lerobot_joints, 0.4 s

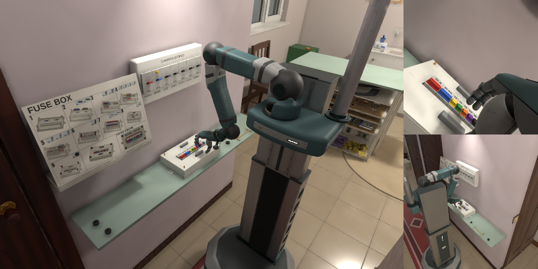R joints 90 76 131 -81 -2, 58 -372 118, 0 -28 -96, 1 -96 28, 55, tips 15 12 124, 21 82 125, 4 82 125. Torso joints 888. Base. Camera 893 336 936, -63 -54 -56, -66 75 3
{"j1.pos": 90.3, "j2.pos": 76.4, "j3.pos": 131.4, "j4.pos": -80.8, "j5.pos": -1.7, "grip.pos": 57, "thumb_x.pos": 15.0, "thumb_y.pos": 11.8, "thumb_z.pos": 124.3, "index_x.pos": 21.0, "index_y.pos": 81.6, "index_z.pos": 125.4, "middle_x.pos": 4.4, "middle_y.pos": 81.9, "middle_z.pos": 125.1, "t1.pos": 887.7, "forward.pos": 0.0, "left.pos": 0.0, "turn_left.pos": 0.0}

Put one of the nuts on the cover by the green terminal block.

{"j1.pos": 90.3, "j2.pos": 76.5, "j3.pos": 131.3, "j4.pos": -80.8, "j5.pos": -1.7, "grip.pos": 63, "thumb_x.pos": 15.0, "thumb_y.pos": -1.9, "thumb_z.pos": 125.3, "index_x.pos": 18.0, "index_y.pos": 97.6, "index_z.pos": 126.4, "middle_x.pos": 4.4, "middle_y.pos": 52.7, "middle_z.pos": 105.1, "t1.pos": 887.7, "forward.pos": -0.3, "left.pos": 0.0, "turn_left.pos": 0.0}
